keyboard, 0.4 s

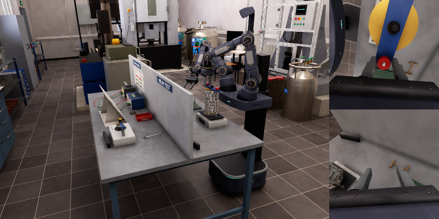R 182 599 2080, -48 57 -66, -81 0 59, 59. L 334 528 1937, -1 100 0, -87 -1 -49, 39. Base. Camera 848, -1 36 93, 100 4 0

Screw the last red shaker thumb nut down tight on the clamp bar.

L> q47
